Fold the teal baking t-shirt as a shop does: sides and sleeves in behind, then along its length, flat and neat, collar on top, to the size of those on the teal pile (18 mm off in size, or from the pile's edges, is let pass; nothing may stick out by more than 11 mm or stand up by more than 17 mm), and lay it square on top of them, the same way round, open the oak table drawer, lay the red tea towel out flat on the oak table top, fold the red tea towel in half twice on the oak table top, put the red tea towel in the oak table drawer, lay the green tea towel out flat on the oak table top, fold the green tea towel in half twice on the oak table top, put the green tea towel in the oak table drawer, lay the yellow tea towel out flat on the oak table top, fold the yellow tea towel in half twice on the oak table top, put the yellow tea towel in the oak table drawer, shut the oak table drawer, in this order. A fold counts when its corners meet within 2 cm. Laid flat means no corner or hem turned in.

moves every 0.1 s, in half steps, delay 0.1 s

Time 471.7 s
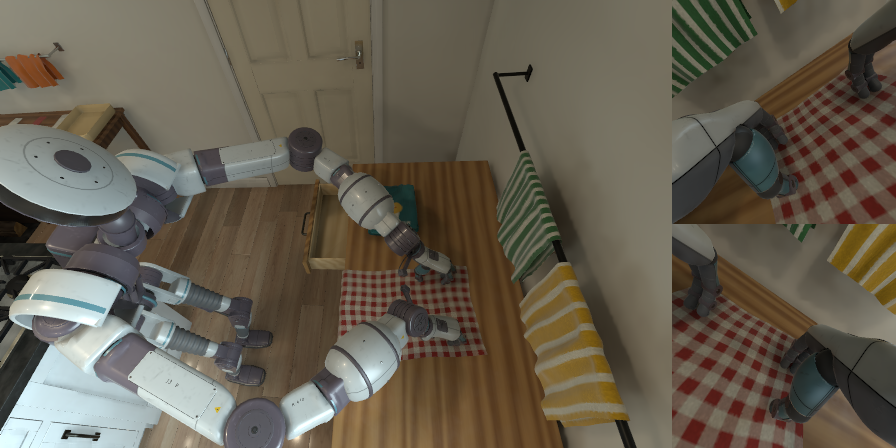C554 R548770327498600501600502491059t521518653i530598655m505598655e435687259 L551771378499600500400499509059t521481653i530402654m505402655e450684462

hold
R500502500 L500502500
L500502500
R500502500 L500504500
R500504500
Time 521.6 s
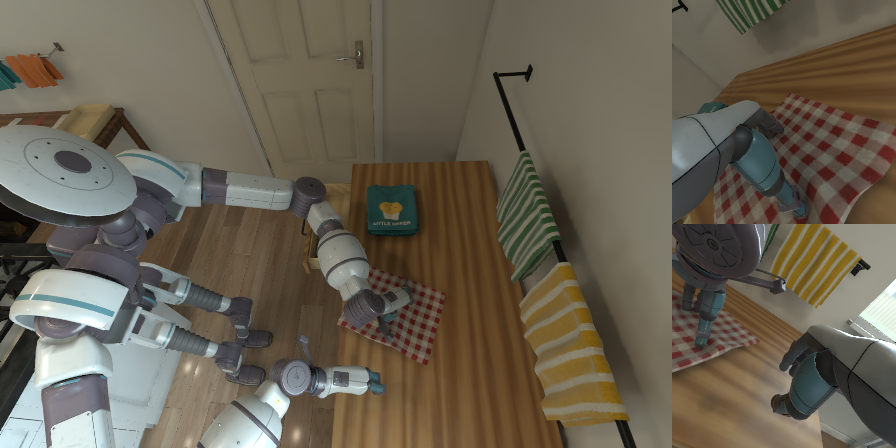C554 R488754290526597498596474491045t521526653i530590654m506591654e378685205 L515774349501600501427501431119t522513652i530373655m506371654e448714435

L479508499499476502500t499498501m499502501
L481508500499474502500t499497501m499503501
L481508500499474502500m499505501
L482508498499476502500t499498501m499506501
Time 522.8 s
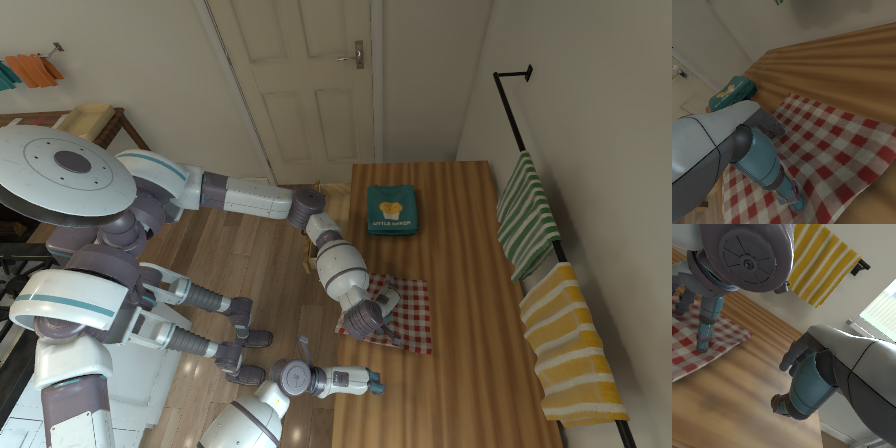C554 R488754290526597498596474491045t521526653i530590654m506591654e378685205 L509774349500600501451501413110t521505654i530378656m506372655e446719426

R494502513499500497500t500501500 L501454503497510501500t500491502i500504501m500504500e523442524
R486502517500500496500t500505500i500497500m500499500 L500442504497514501500t500510498i500495499m500499500e527428532
R484502521499500494500t500501500i500499500m499500500 L496450509500518500500t500510497i500496498m500501499e526422538
R483502522499500494500t500505500i500497500m500498500 L495466516501524498500t500507499i500495499m500501500e520430544
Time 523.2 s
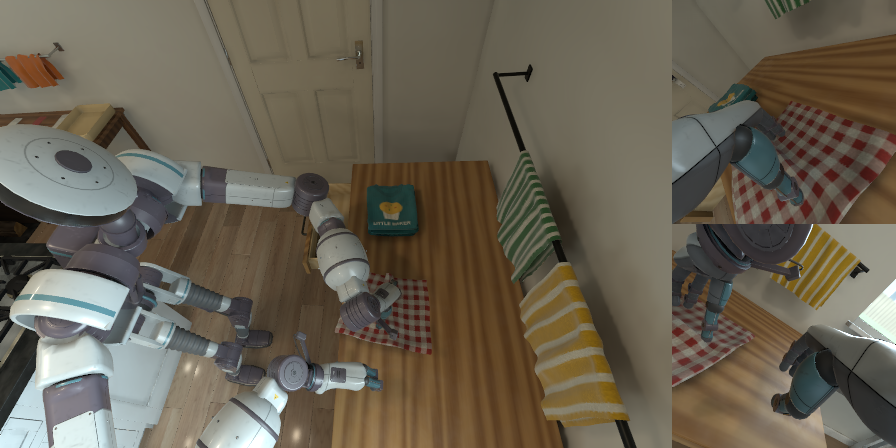C554 R486754293528596498596472491041t522528653i530589654m506591654e378686205 L509764349500600500444500417105t521502655i530378656m506376655e451707432

R486502522500500496500t500498500i500501500m500499500 L492480523502528497500t500504499i500497499m500501500e509444553
R488504523500498496500 L488488533504530498500t500499499i500501499m500503500
R488502523499498494500i500501500 L487488539504530498500i500504500m500505500
R484506521499500494500 L485492542502528497500i500504500
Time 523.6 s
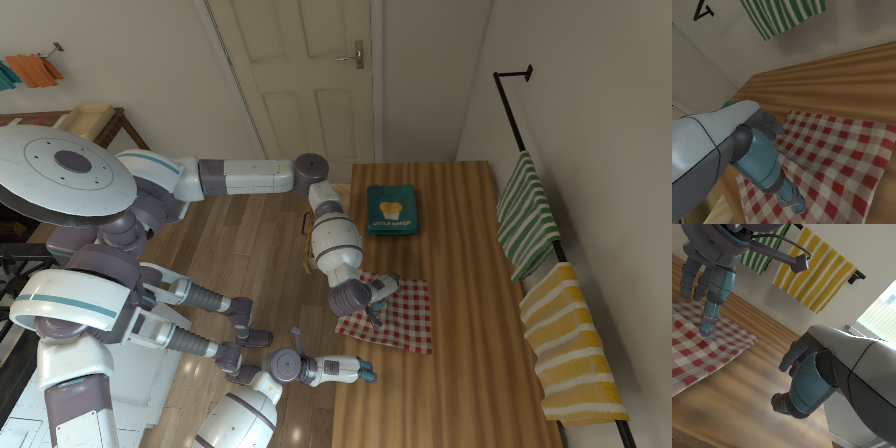C554 R483754298532595498595468492042t521527653i530589654m506590654e379688206 L507760355503600502428504431108t521506654i530377655m506378654e454695442

R486504522 L482492546503528495500t500496500i500505500m500505500
R487504520499500494500 L480494546503528495500t500495500e481478574
R487504520500500493500t500502500 L478498545502528497500t500494500i500504500m500505500e480478572
R484506521500500493500t500505500i500497500m500498500 L477500543502528497500t500495500i500504500e476482570
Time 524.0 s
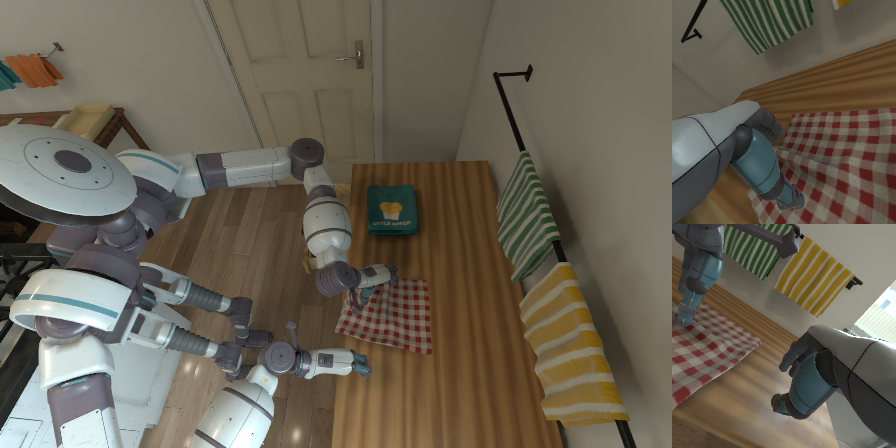C554 R480755302535593497593464491042t521527653i530589654m506590654e380691207 L503758365508600504415508448097t522501653i530383655m506384654e450691457

R486506522499500494500t500501500i500499500m500499500 L474502540503528495500t500495500i500504500m500505500e473486568
R487506520499500494500t500499500 L472502539503528492500t500496500i500504500e470486569
R487508520499500494500 L470508540502528494500t500495500i500504500m500505500
R485508519499500494500e509512508 L467510540500528493500i500504500
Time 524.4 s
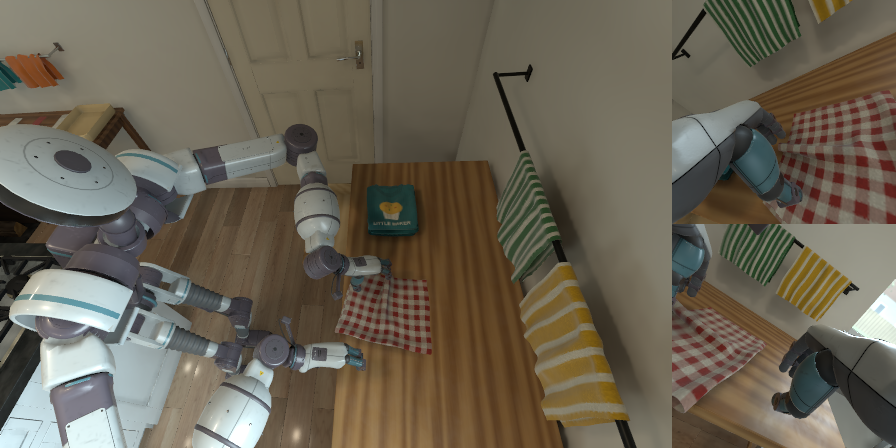C554 R477757307539592497591460492040t521528653i530588654m506589654e381694208 L497759374513599504406513467087t522496653i530388655m506389654e445687472

R486506522500500493500e511512509 L462512540501528491500t500495500i500504500m500504500
R486506522500500493500 L458518540501528491500i500504500
R487506520499500494500 L459520538502526494500t500496500i500504500m500504500
R489506517500502496500 L464518534502522494500t500499500i500501500m500501500
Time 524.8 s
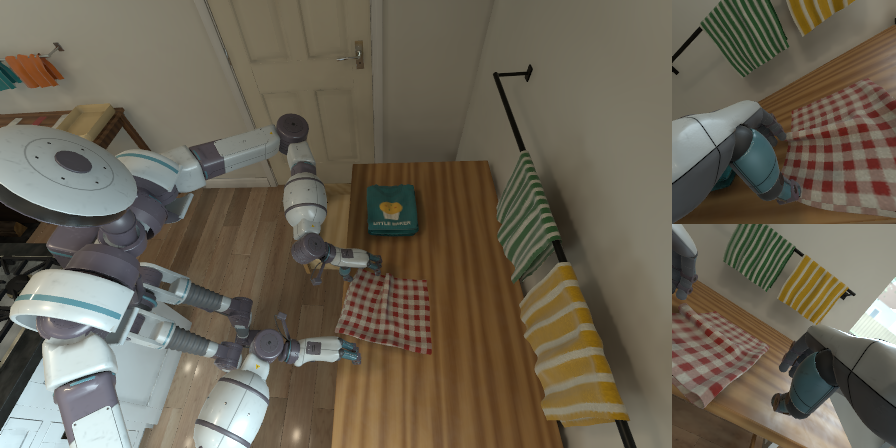C554 R475758312544590497589456492040t521528653i530588654m506589654e382698210 L489762382520598501403520488077t522491653i530393655m506393655e436686487

R491508513499500497500 L470516528500518496500t500494500i500503500m500503500e464494546
R494506510499500497500 L477512521500514496500t500498500e471494534
L485506512499508497500t500496500i500503500e481496521
Lt500490500i500507500m500504500
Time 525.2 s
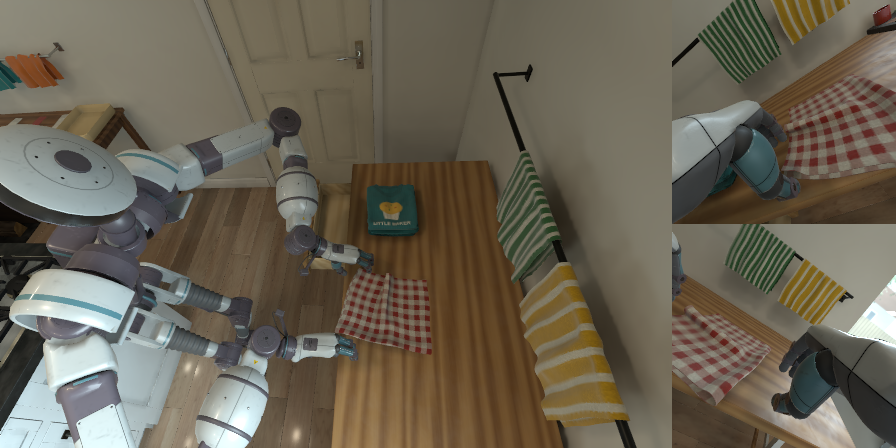C554 R473759314546589496588454491040t521528653i530588654m506589654e384700212 L483764387524597500403524501070t522487653i530396655m506396655e428686497

R500502500 Lt500501500i500501500m499500500
Li500499500m500499500
hold
L497502501500502500500
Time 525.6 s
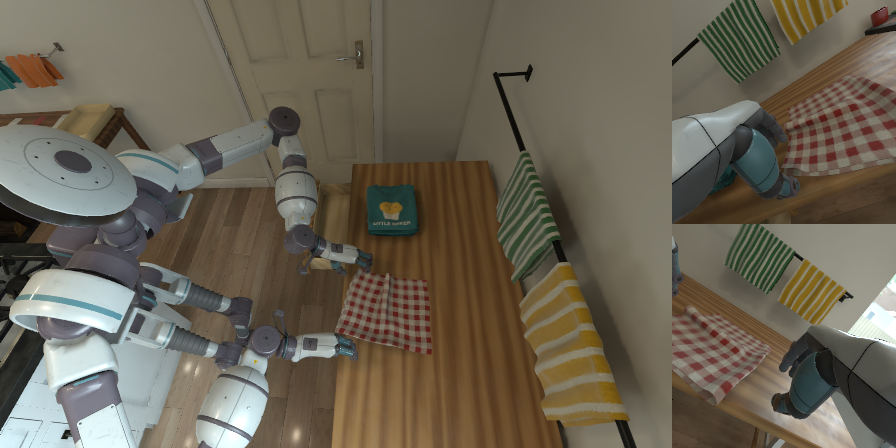C554 R473759314546589496588454491040t521528653i530588654m506589654e384701212 L483765387524597499403524501068t521486653i530398655m506397655e427686498

L493502500500506500500
L489504502499510497500
L485508505499512497500
L482514505499514497500
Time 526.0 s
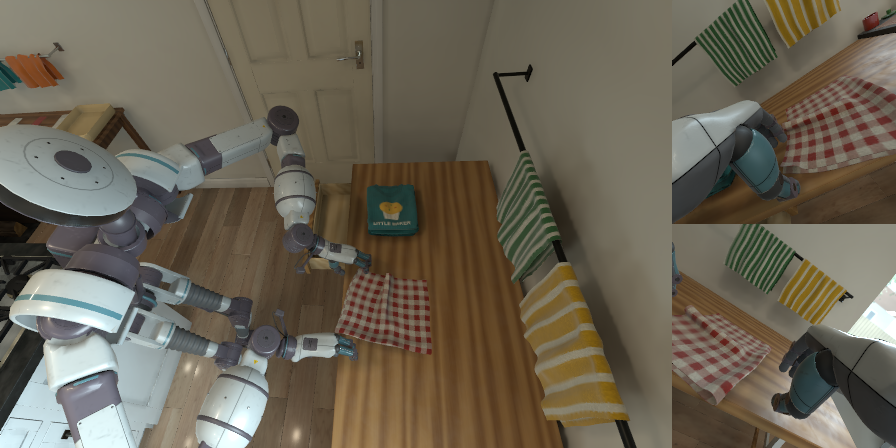C554 R473759314546589496588454491040t521528653i530588654m506589654e384701212 L480766388525597498403525507070t521487653i530397655m506397655e424686501

L482516505499514494500
L487520506499516494500
L491522503499516497500
L493526503499514497500
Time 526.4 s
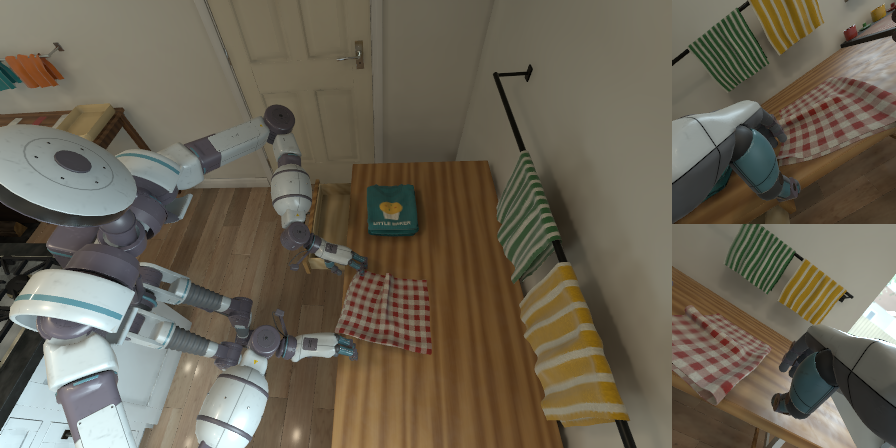C554 R473759314546589496588454491040t521528653i530588654m506589654e384701212 L478769388527596495405528517070t521487653i530397655m506397655e421687504

L495528504498514496500e484502514
L497528505498514496500i500499500
L500530504498512499500
L500530504500510500500i500500499
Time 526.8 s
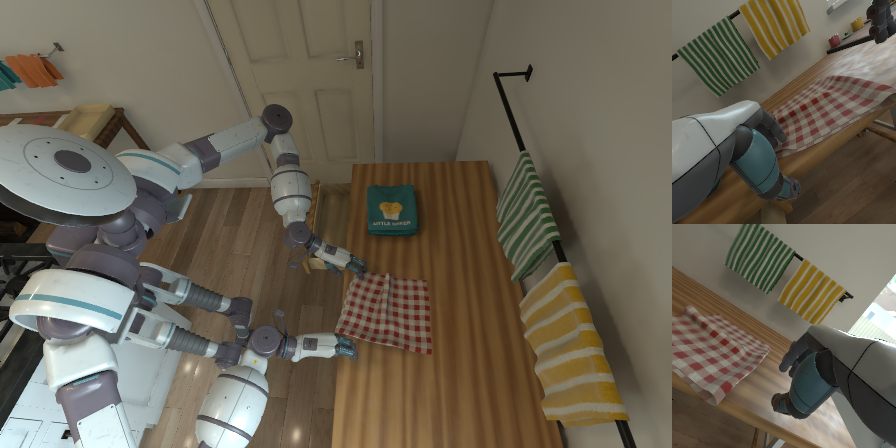C554 R473759314546589496588454491040t521528653i530588654m506589654e384701212 L477775389529595491408530526070t521487653i530397655m506397655e418688507

L501522503i500501500
R500500500 L499516502499500502500
L502516501
Lm500501501
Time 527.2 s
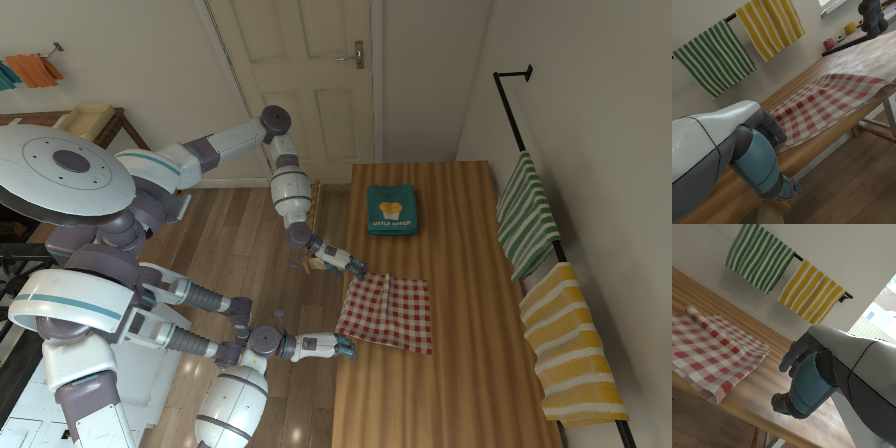C554 R473759314546589496588454491040t521528653i530588654m506589654e384701212 L477777389530595490410532529071t521488653i530397655m506396654e416689507

L502514501501500506500m499502501
Lm499502502
hold
Lt500499500m500500501
L500512500500500504500t500495500i500503500m500501501
L498512499499498502500t500499500i500501500
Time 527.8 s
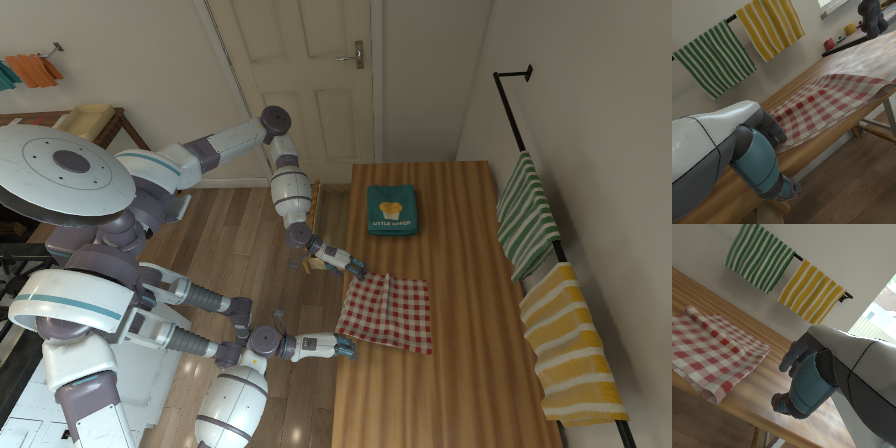C554 R473759314546589496588454491040t521528653i530588654m506589654e384701212 L477777389531595490410532529070t521487653i530397655m506396654e416690507

L495512497498496499500m500500501
L492512495498494496500t500495500i500504500m500502501
L491510492498494496500t500499500i500501500m500500501
L491510492498494496500t500496500i500505500e508516488
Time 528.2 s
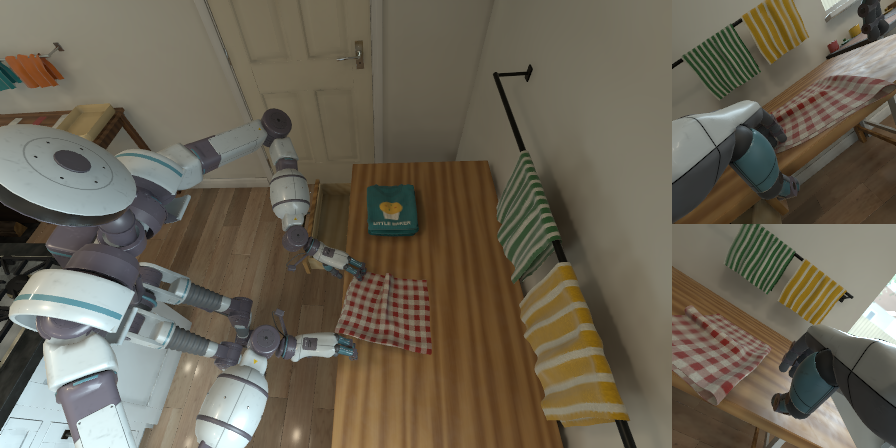C554 R473759314546589496588454491040t521528653i530588654m506589654e384701212 L476778388535593489411537526067t522484653i530398655m505395654e415692507

L489508491499494494500t500496500m501500500e509516487
L489506488497494493500i500508500
L489506488497494493500t500497500i500511500
L488506490498494492500t500495500i500512500
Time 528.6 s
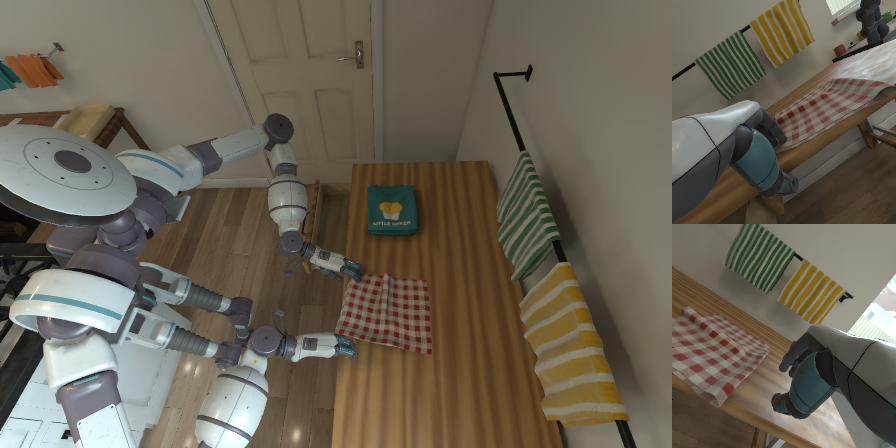C554 R473759314546589496588454491040t521528653i530588654m506589654e384701212 L474778386541591489412542521062t522480653i529400655m506394655e416696505

L488506490499494490500t500492500i501499500
L488506490499492487500t500497499i501502499m500503499
L488506490496492483500t500502500m500501500
L487504491496494481500t499501500i500501500m500504500e502532482
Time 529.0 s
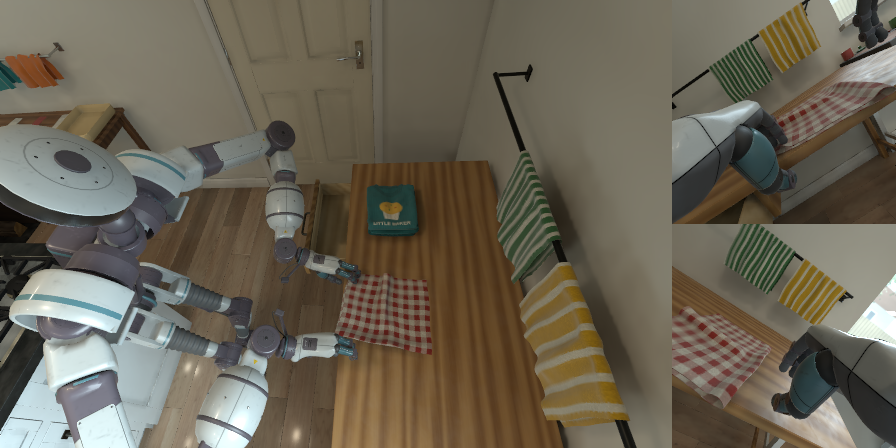C554 R473759314546589496588454491040t521528653i530588654m506589654e384701212 L472778384549586490415550516054t522474653i530403654m506396654e417702502

L487504491499494480500t500496500m500507500
L489502491499494480500t500491500m500510500
L488504492497492479500t500490500m500511500
L488504492497492479500t500491500m500511500
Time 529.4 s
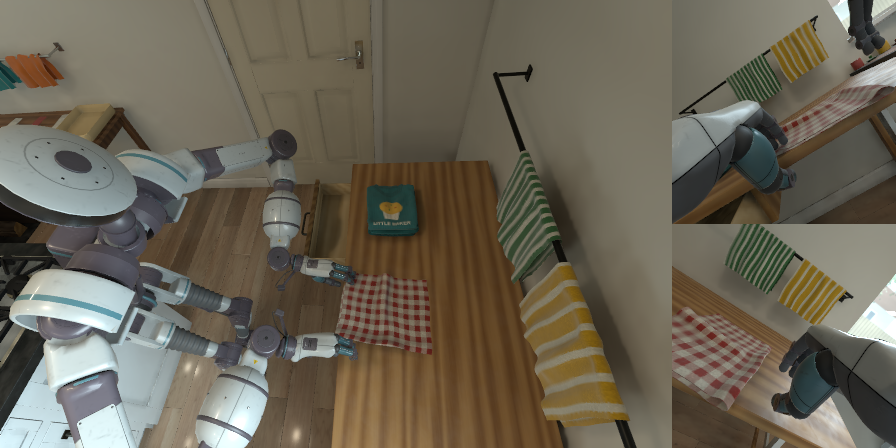C554 R473759314546589496588454491040t521528653i530588654m506589654e384701212 L470779383562578491423563511046t522470653i530403655m506404654e417709499

L489506491497494479500t500493500m500511500
L493504493498496484500t500498500m500511500
Lt500499500m500510500
Lt500501500i500502500m500501500
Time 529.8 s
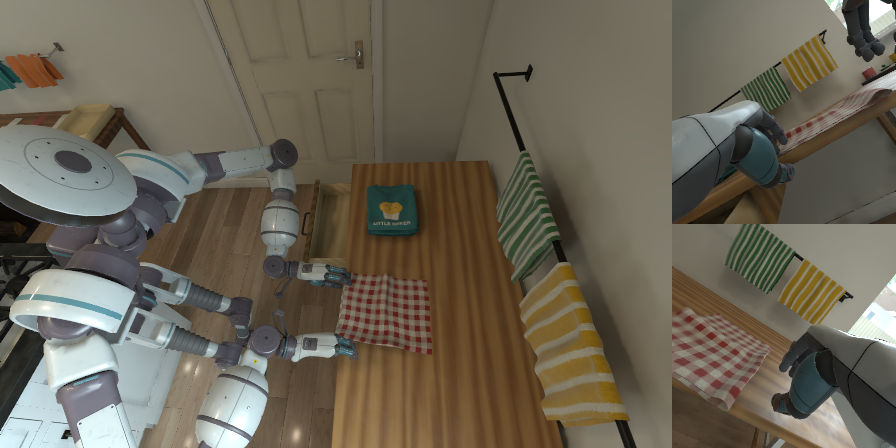C554 R473759314546589496588454491040t521528653i530588654m506589654e384701212 L469779381572569492431572507033t522463653i530403655m506415655e416717495

Lt500495498i500506499m500502498
Lt500501500i500501500m500503499
Lt500499500i500503500m500502499
Li500505500m500501499
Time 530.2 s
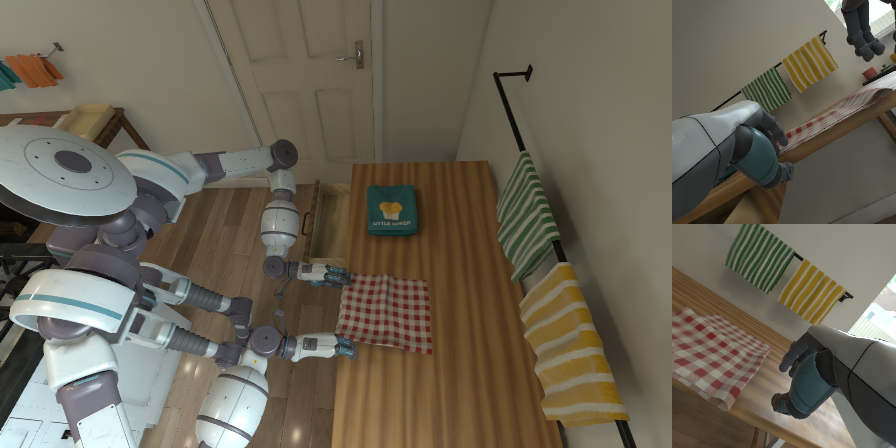C554 R473759314546589496588454491040t521528653i530588654m506589654e384701212 L469779381572569492431572507030t522461652i530407654m506415655e416717494

Li500509500m500501499
Li500511500
Li500511500m500501500
Lt500497499i500502499m500503499
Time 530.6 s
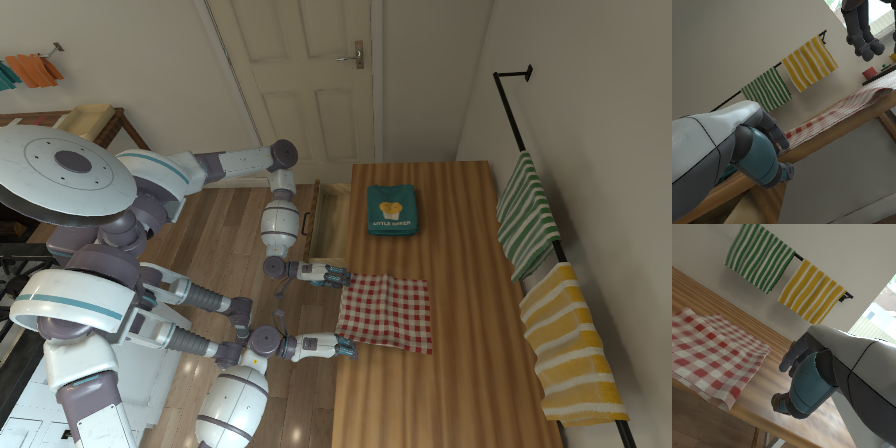C554 R473759314546589496588454491040t521528653i530588654m506589654e384701212 L469779381572569492431572507026t522461653i530416655m506414655e416717494

Lt501489498i500506498m500506499
Lt500501500i500503499m500502500
Lt499503501i500499500m500505500
Lt499501500i500503499m500502499
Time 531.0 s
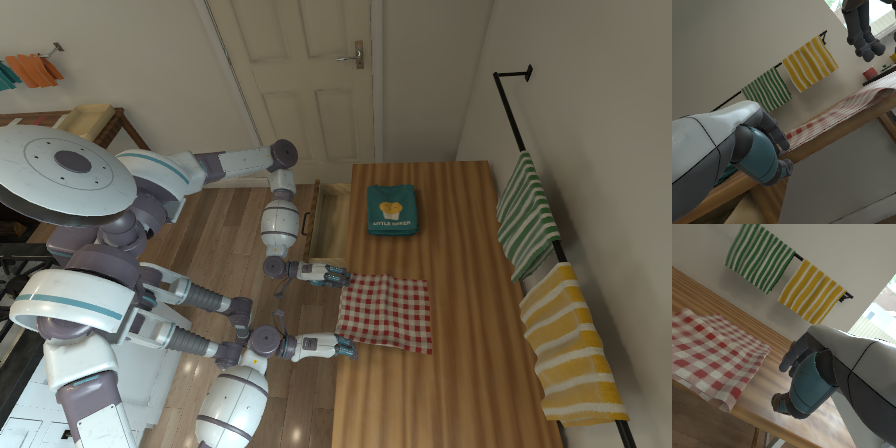C554 R473759314546589496588454491040t521528653i530588654m506589654e384701212 L469778381572569492431572507020t522457652i530417654m506416655e416717494

Lt501490497i500508498m500505498
L500504500t502484495i500512497m500507497
Lm500506498
Lt499511503i500496501m500498501
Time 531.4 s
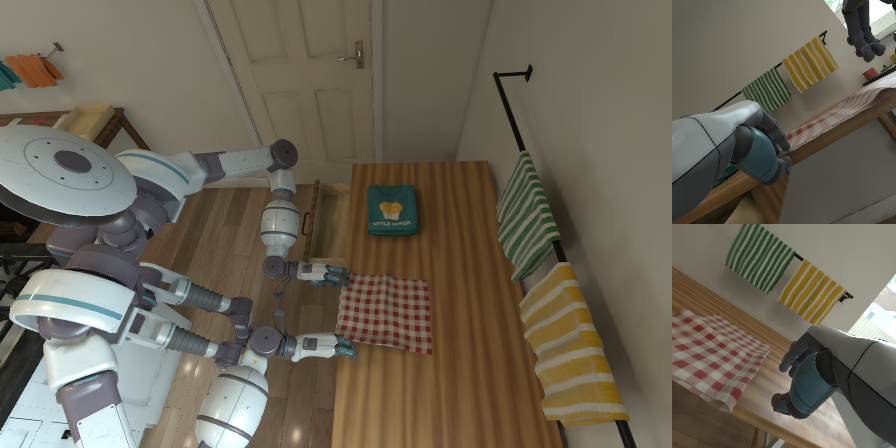C554 R473759314546589496588454491040t521528653i530588654m506589654e384701212 L469778381572569492431573507008t523448649i530421653m506419653e416717494

Lt499509503i500499501m500499501
R498502503 Lt499506502i500501500m500501500
R491504513499498497500 L502502501t500498500
R484508528499496494500t500499500i500501500m500501500 L502500501i500504499
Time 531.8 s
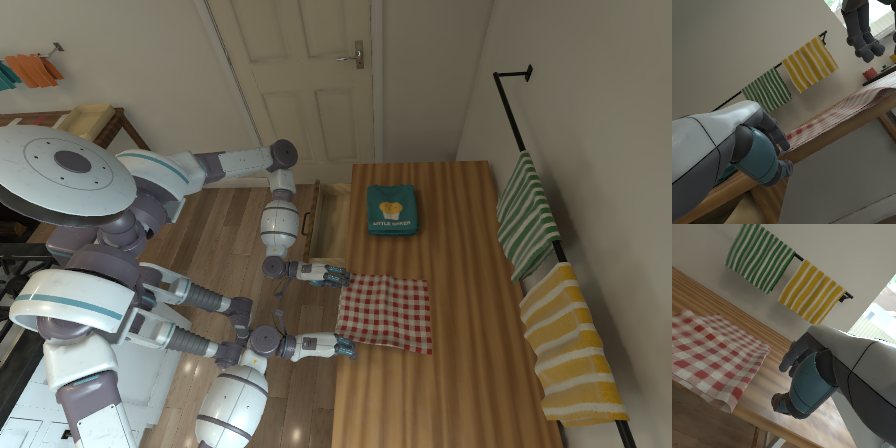C554 R472759315546588496588453492040t521528653i530588654m506589654e384701212 L468778381572569492431572507018t522456652i530418654m506417654e416717494

R477512540500494493500 L503496502500500504500t500502500i500502500m500501500e506490499
R475516546501492491500 L503494502500500507500t499508501i500501500
R481520540499494490500e513528520 L505494503502502508500t499515502i500495501m500497501
R488520533499496490500t500499500i500501500 L508494505502504511500t500509501i500498500m500500501
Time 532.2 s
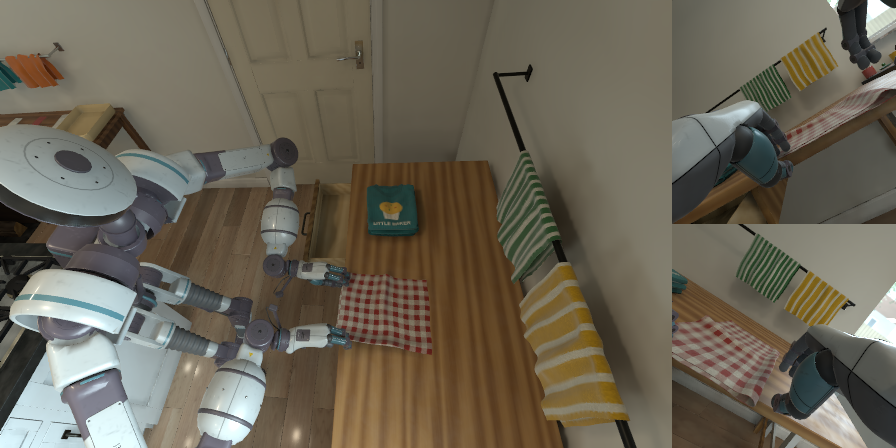C554 R468762324552586499586448496042t521527653i530589654m506590654e385707215 L469778381570571492429570507020t521459652i530420654m506418654e417715495

R493522529500496488500 L511496509501504513500t500508500i500496500m500497500
R495524526500496488500 L511498509501504513500t500502500i499500500m500499500
R497522524500496488500 L512496510501506513500t500504500i500496500m500496499
R497522519500498488500m500501500 L511496512501506513500t500502500i500498500m500498500
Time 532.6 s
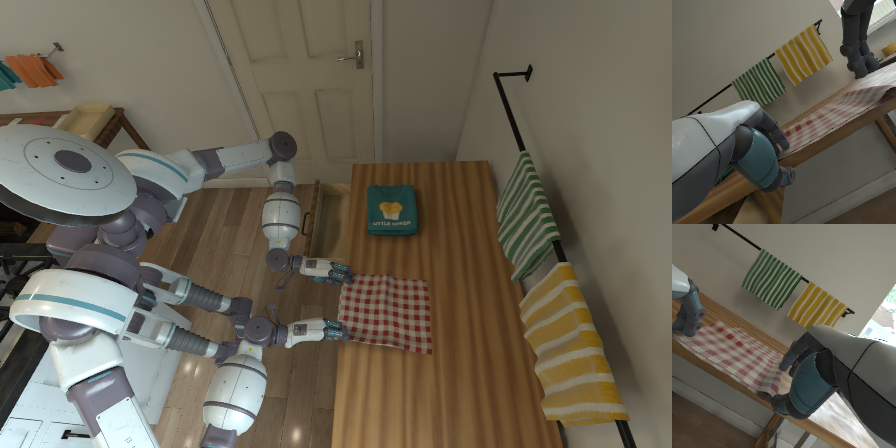C554 R467767330560580500580441499043t521526653i530590654m506590654e387714220 L471777384562578491423563511033t521469653i530415654m506415654e416709499

R497522515500498488500e503520514 L510498511502506516500t500505500i500495500m500495500
R497520512499496490500 L509498508501506513500t500502500i500498500m500498500
R500516507499496490500 L507496504501504510500t500505500i500496500m500496500
R499518502499498490500 L502500501500502507500t500506500i500495500m500495500
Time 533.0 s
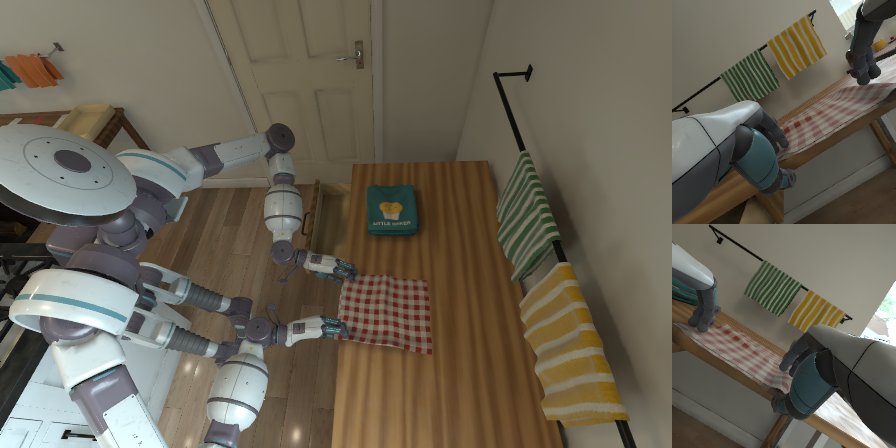C554 R467770333565576501576435501044t521526653i530590654m506590654e387717222 L472777385555583489418556515040t521472653i530412654m506411654e415705502

R500514500501500491500t501504500i500498500m500499500 L502500501
R500512500502500494500t501500500i500501500m500501500 L500502500t500501500i500499500m500499500
R502508501500500496500t500503500i500498500m500499500 L500502500t500501500i500499500m500499500
R503506499500500496500t500499500i500501500
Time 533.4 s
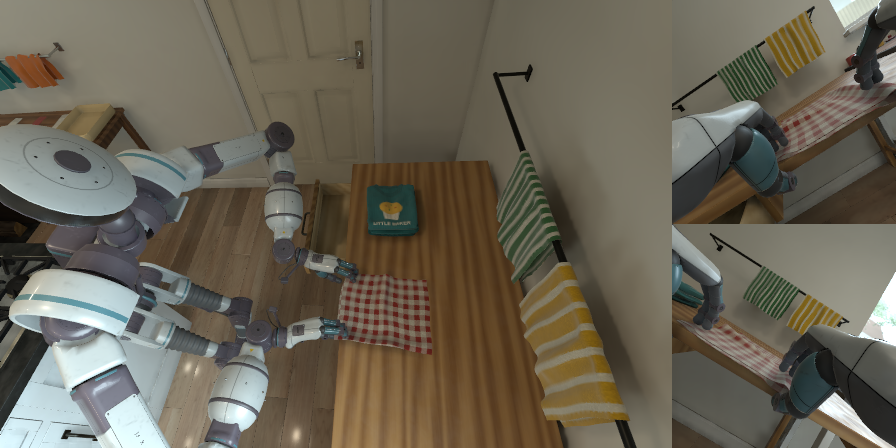C554 R467773333569572502572431501042t522528653i530590654m506591654e386720223 L473777385553584489417554515049t521477653i530407654m506407654e415703503

L500502500502500501500
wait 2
Lt501500500
R499502502t500502500i500497500m500497500 L500502500499500502500t501498500i500501500m500501500
R499504502499500502500t500503500i500498500m500499500 L500502500500500504500t501494500i500503500m500502500e506492499
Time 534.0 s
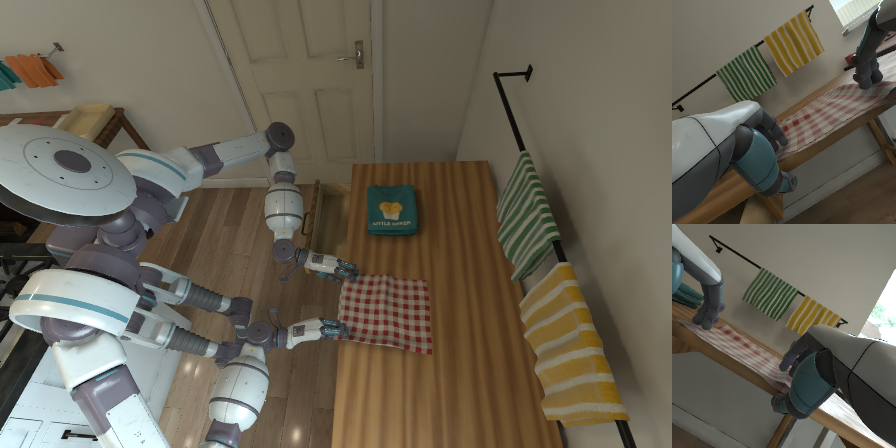C554 R467773333570571502571430500042t521527653i530590654m506589654e386721224 L473777385552585490417553515051t521477653i530407654m506406654e415704503

R500506500t500500501i500499500 L500502500t500498500i500502500
R500504500t500502500i500497500m500497500 L501502498502502504500t500495500i500503500m500502500
R500506500t500504500i500496500m500495500 L500504500501500506500t499500500i500501500
Rt500505500i500496500 L500504500501500506500t500498500i500502500
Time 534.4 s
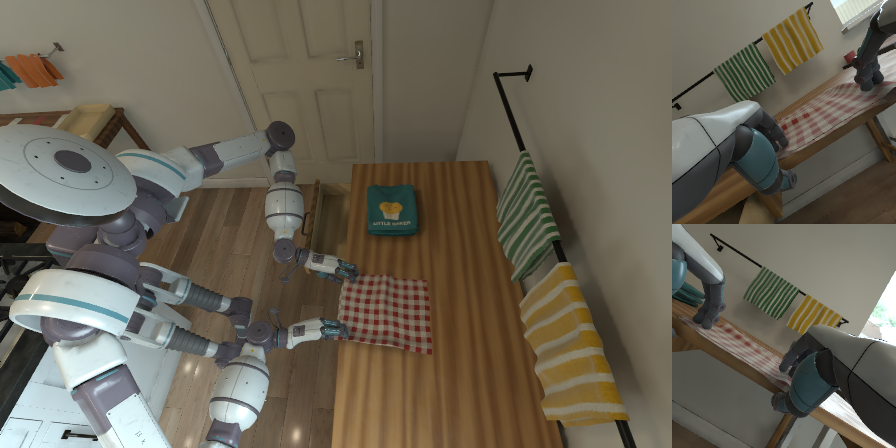C554 R467774333570572501572430501039t522528653i530588654m506588654e386722224 L473778385550586490416551516045t522474653i530409654m506408654e416702502

R500506500501500503500t500504500i500495500m500495500 L500506500501500506500t500493499i500506499m500504499
Rt500504500i500496500m500496500 L500508500t500501500i500502500m500504500
Rt500502500i500499500m500499500 L500508500500500504500t500496500i500504500m500503500
R502502501t500508498i500496499m500498499 Lt500504500i500501500m500503500
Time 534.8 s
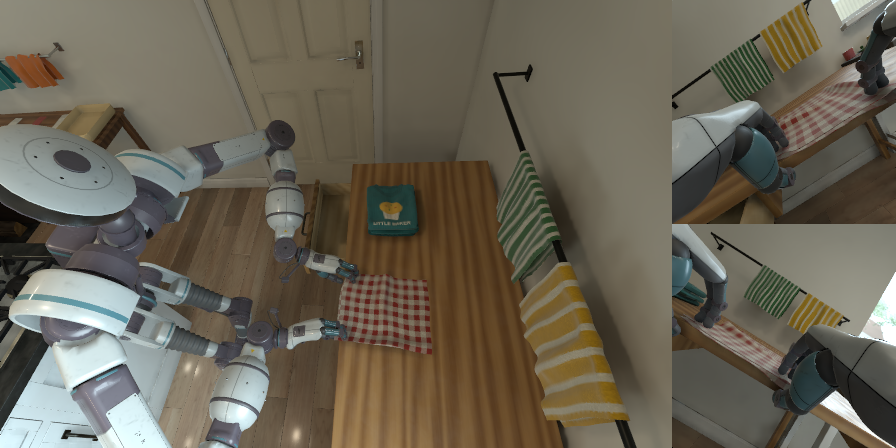C554 R467775333569572502572431501027t522534653i530582654m506581654e386722224 L473778385548587490414549516040t522469653i530410654m506408654e417702502

Rt499502500i500498500m500499500 Li500502500m500504500
Rt500505499i500497500m500498500 Lt500503500
Rt501509497i500494498m500496499 Li500503500m500505500
R500500500t500498500i500501500m500500501 Lm500506500
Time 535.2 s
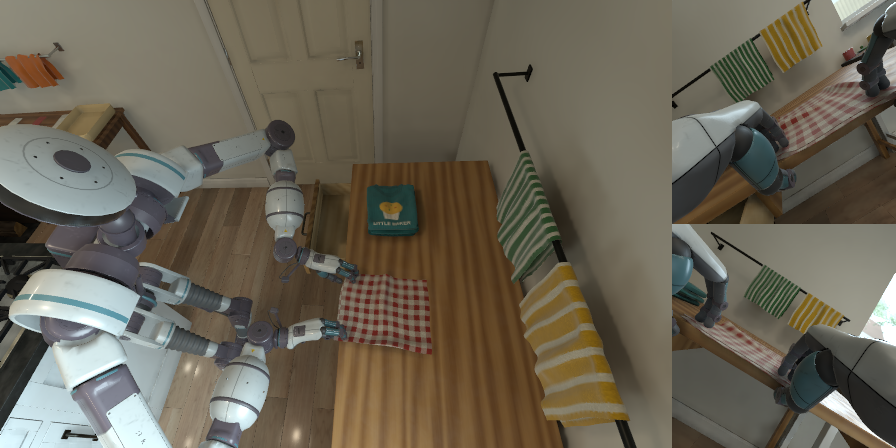C554 R467776333569572502572431501021t521538653i530579654m506580654e386722224 L473778385548587490414549516044t521473653i530410655m506408655e416702503

Rm500501500
Rt499493502 Lm501506499
Rm500501500 Li500503500m501506499
Lm501507498
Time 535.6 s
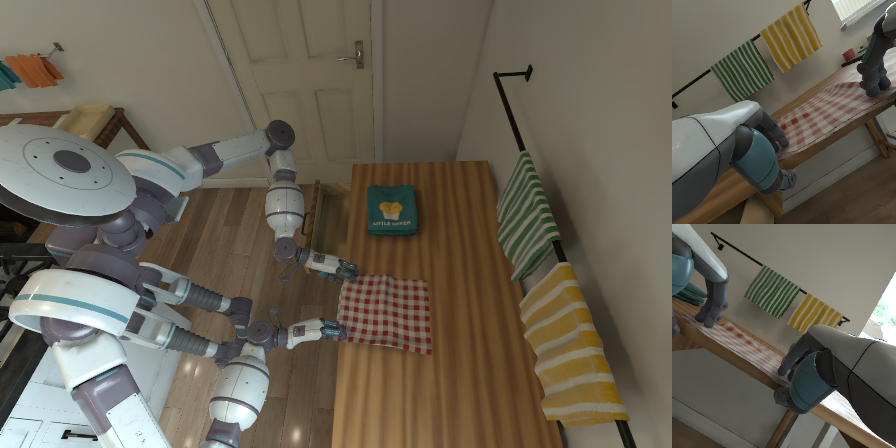C554 R467776333569572502572431501023t521537653i530580654m506580654e386722224 L473778385548587490414549516043t521473653i530410655m506409655e417702503

Lt500501501i500504500m500505499
R500502500499500497500t500502500i500499500 L497510501499500502500t500500501i500503499m500503499
R500504500t501506499i500497499m500498499 L494510501498500499500t500495499i500506498m500503499
R500504500500500496500t501512497i500493498m500496498e503502502 L493510500500500496500t500498500i500502500m500501500
R500504500500500496500t501513497i500492498m500495499 L493510500500500493500t500496499i500503500
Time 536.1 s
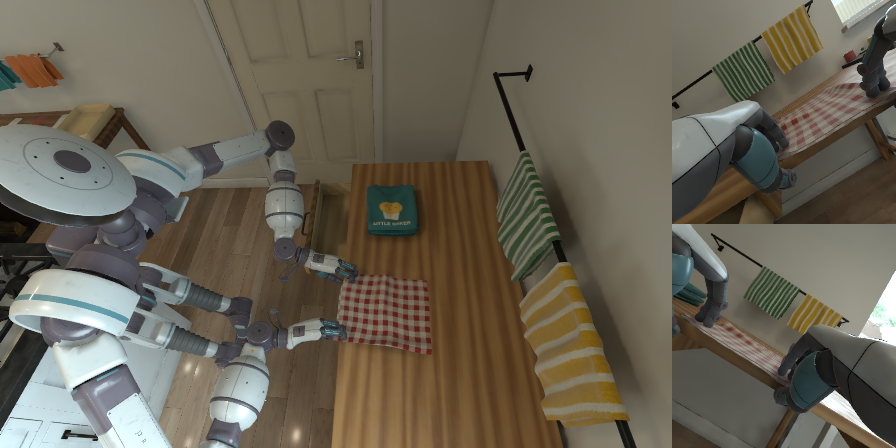C554 R467776333570571501571430501019t522540653i530579654m506580654e385722224 L472778385550586489415551515040t521471653i530412654m506410654e416702503

R498504499500500496500t499496501i500501501m500499501 L493508500498500492500t500502500i500499500m499500500
R497504501499500494500t499495502i500501501m500501501 L493508500498500492500t500498500m500504500
R497504501499500494500t500501500i500496499m500498499 L493506500498500492500t500497501m500505500
R498504499500500496500t501510497i500493498m500496498 L494506501498500492500t500497500e498506499
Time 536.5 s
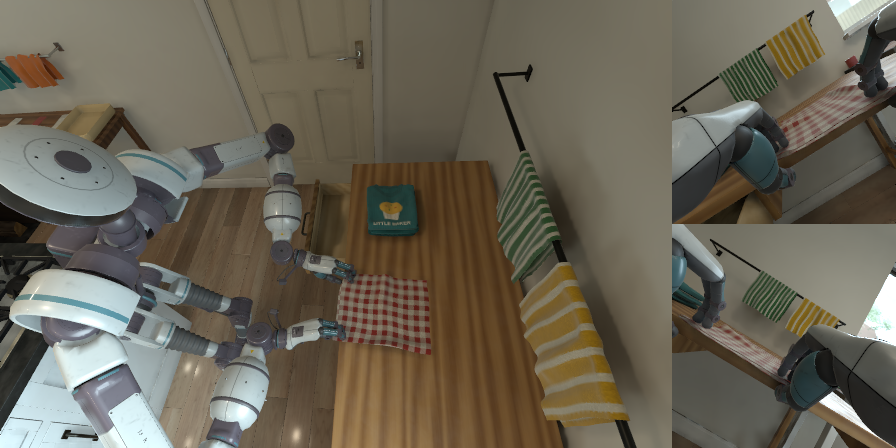C554 R466776333574568501568426501015t521543652i530578654m506578654e385724225 L471778385556582489420558515039t522469653i530410655m506410655e414706502

R498504499500500496500t501509498m500496499 L494506501498500492500t500496500m500501499
R497504501500500496500t500504499 L494506501498500492500t500496499i500503500m500503499
R497504501500500496500i500496499 L493506500498500489500t500501500i500499500m500502499
R497504501499500497500 L494504501498500489500t500499500i500503500m500506500
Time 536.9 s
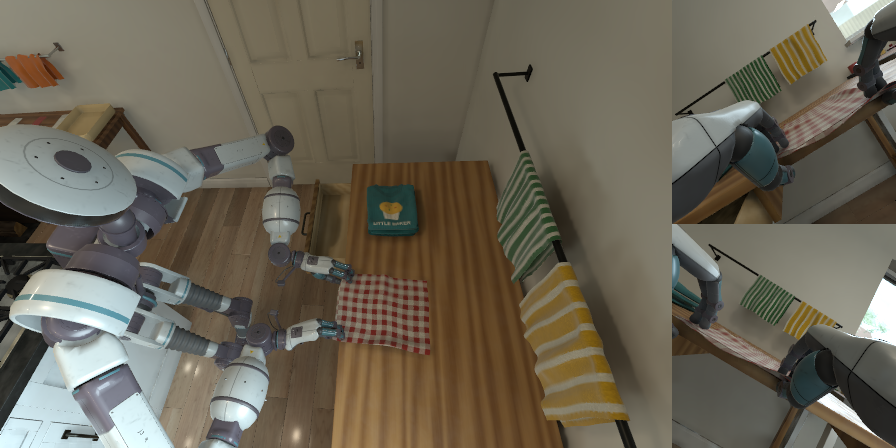C554 R466776333576565502565424500006t522549651i530575653m506576654e385724225 L470778385562577487424563514034t522465653i530411654m506411654e414708502

R497504501499500497500t500501500 L494504501498500489500t500498500i500506500m500508500
L494504501499500487500i500510500m500506500
R498504499499500497500t500503499i500496499m500497499 L493504500499500487500t500497500i500510500m500501499
L494506498498500489500i500506500
